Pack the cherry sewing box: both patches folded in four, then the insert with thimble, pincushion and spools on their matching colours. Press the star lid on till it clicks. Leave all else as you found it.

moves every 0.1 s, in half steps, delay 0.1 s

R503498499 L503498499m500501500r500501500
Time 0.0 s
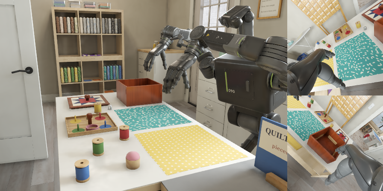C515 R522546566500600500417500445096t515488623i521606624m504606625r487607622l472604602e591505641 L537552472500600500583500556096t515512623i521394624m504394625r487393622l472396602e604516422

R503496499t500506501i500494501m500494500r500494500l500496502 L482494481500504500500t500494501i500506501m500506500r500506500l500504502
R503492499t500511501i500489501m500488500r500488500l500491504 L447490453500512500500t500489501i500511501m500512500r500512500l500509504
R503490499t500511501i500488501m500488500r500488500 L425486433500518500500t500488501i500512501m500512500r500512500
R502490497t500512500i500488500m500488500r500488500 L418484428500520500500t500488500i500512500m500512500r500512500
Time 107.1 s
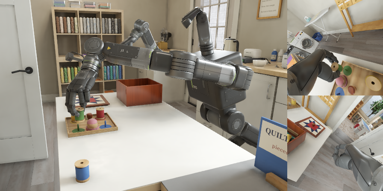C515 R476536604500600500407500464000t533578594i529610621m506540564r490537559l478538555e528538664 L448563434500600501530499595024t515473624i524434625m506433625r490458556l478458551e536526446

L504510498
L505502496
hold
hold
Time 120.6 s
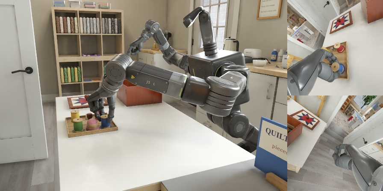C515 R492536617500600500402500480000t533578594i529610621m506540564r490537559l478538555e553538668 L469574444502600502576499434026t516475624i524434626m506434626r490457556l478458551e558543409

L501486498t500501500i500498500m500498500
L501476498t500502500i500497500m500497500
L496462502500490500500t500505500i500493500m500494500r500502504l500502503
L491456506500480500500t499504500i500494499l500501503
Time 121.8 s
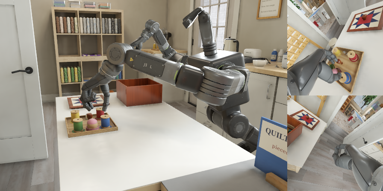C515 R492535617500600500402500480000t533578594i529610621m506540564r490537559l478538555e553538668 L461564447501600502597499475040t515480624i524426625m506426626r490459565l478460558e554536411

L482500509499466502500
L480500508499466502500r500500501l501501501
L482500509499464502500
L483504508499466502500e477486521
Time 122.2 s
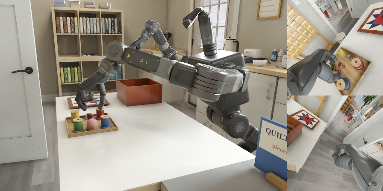C515 R492535617500600500402500480000t533578594i529610621m506540564r490537559l478538555e553538668 L457564449500600501600500500040t515480624i524426625m506426626r490460566l478460559e550534415

L489510505500480500500
L497512501
L503510499
hold
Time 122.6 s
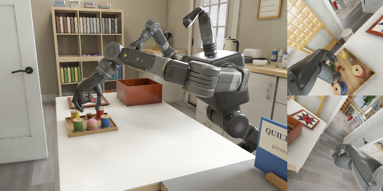C515 R492536617500600500402500480000t533578594i529610621m506540564r490537559l478538555e553538668 L454566450500600501599500516040t515480624i524426625m506426626r490460566l479461559e547533417

hold
hold
L503526499499500502500t500495500i500504500m500506499
L503552499
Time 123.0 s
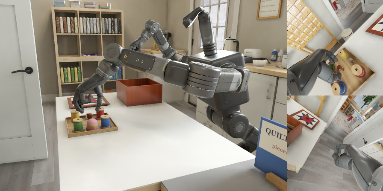C515 R492535617500600500402500480000t533578595i529610621m506540564r490537559l478538555e553538668 L454569450500600500599500516038t515479624i524427625m506427626r490460566l479461559e548534417

L502546497i500504500m500506500
L501522498500500500500t500496500i500504500m500505500
Lt499496500i500504500m500505500
Li500504500m500505500
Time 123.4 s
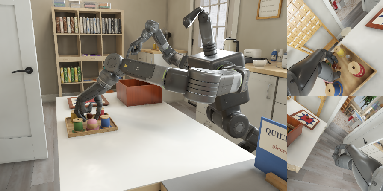C515 R492536617500600500402500480000t533578594i529610621m506540564r490537559l478538555e553538668 L454576450500600500599500516027t515474624i524431625m506434625r490460566l479461559e548537416

Lt500496500i500504500m500505500
Lt500496500i500504500m500505500
Lt500496500i500504500m500505500
Lt500496500i500504500m500505500
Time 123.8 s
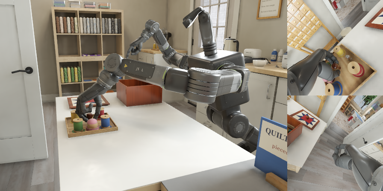C515 R492536617500600500402500480000t533578594i529610621m506540564r490537559l478538555e553538668 L454576450500600500599500516016t515470624i524437625m506440625r490460566l479461559e548537416

Lt500496500i500504500m500505500
L503498499t500495500i500504500m500500499
Lt500500499i500505500m500499499
Lt500496499i500501500m500504499
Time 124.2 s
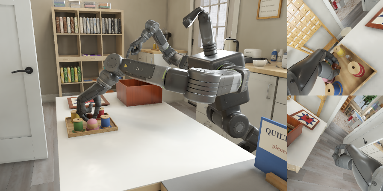C515 R492536617500600500402500480000t533578594i529610621m506540564r490537559l478538555e553538668 L454576450500600500599500516010t515467625i524441626m506442625r490460566l479461559e548537416

Lt501491497i499503498m500508498r500500497l500500498
Lt501488497i499503498
Li499504498r500500497l501500497
Li499505499r500500497
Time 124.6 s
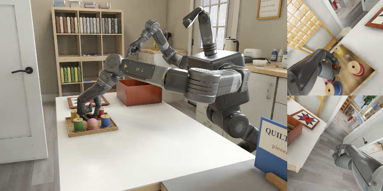C515 R492536617500600500402500480000t533578594i529610621m506540564r490537559l478538555e553538668 L454576450500600500599500516007t515465624i524441625m506445625r490460564l479461558e548537416

Lr500500497l501499498
Lr500500497l500500498
hold
Lr500499497l500500498
hold
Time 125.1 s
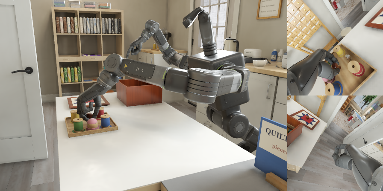C515 R492536617500600500402500480000t533578594i529610621m506540564r490537559l478538555e553538668 L454576450500600500599500516006t515464624i524441625m506445625r490460560l479461554e548537416

L503494499
L503484499r500499498l500499498
L503466499
L501440498
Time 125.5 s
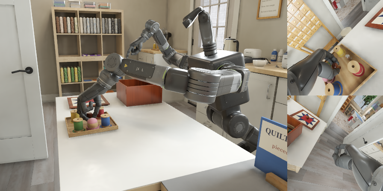C515 R492536617500600500402500480000t533578594i529610621m506540564r490537559l478538555e553538668 L454575450500600500599500516006t515464624i524441625m506445625r490459558l479460553e548537416

L502418501i499506498r499499499l500499499e495460511
L503406502t501489496i499507497m499506497
L506406506t501487496r500499499
L513418521t501487495i498507497m500507497
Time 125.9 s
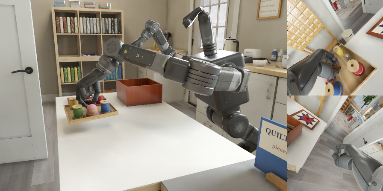C515 R492535617500600500402500480000t533578594i529610621m506540564r490537559l478538555e553538668 L454560450500600500599500516005t515464624i524441625m506446625r490458556l478459551e547530418

L521430540i498508497
L532452560
L539474574e492474516
L542490581
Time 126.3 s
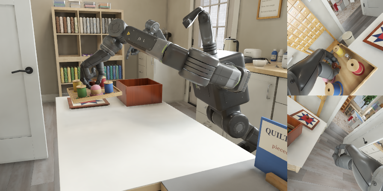C515 R492536617500600500402500480000t533578594i529610621m506540564r490537559l478538555e553538668 L459546461500600500599500516004t516463623i524441625m507447625r490457556l478458551e545522422

L544492582
L544494582
L542494581
L542494581
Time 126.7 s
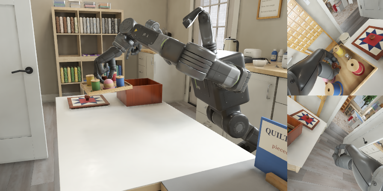C515 R492536617500600500402500480000t533578594i529610621m506540564r490537559l478538555e553538668 L468545478500600500599501516004t516463623i524441625m507447625r490457556l478458551e542519426

L544494582e479476534
L544494582e479474539
L544494582e478474543
L542494581
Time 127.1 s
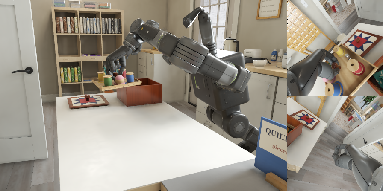C515 R492535617500600500402500480000t533578594i529610621m506540564r490537559l478538555e553538668 L475544494499600499599501516004t516463623i524441625m507447625r490457556l478458551e539515431

L542496581
L542494581
L544492582
L545492580
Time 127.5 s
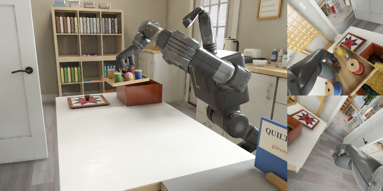C515 R491536617500600500402500480000t533578594i529610621m506540564r490537559l478538555e553538668 L485544514500600499599500516004t516463623i524441625m507447625r490457556l478458551e533510445

L545494580e483476565
L542496581e486474572
L540496577e494468570
L531502554e501472549
